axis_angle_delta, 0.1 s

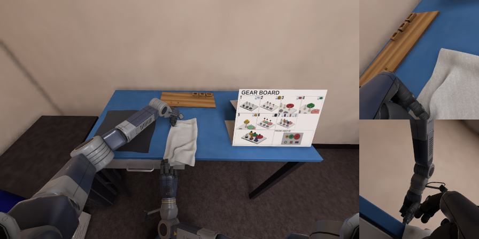R 415 70 832, 95 5 -31, 31 2 95, 54, tips 15 12 124, 24 81 125, 7 81 125, -10 40 66, -21 39 60. L 675 32 868, 0 0 -100, -89 45 0, 0, tips 17 -31 124, 18 -42 122, 6 -45 63, -10 -43 56, -22 -42 51. Base. Head 0 46. Camera 114 1 1477, 70 0 -72, 0 -100 0

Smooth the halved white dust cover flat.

right position: 1.9 0.0 -0.1; gripper: 5.4; thumb: 0.0 0.0 0.0; index: 0.0 0.0 0.0; ring: 0.0 -0.1 0.0; little: 0.0 0.0 0.0
left position: 0.0 0.0 0.0; gripper: 0.0; thumb: 0.1 -1.7 -0.6; index: 0.3 1.4 -0.7; middle: 0.0 0.0 0.0; ring: 0.0 0.0 0.0; little: 0.1 0.1 0.1
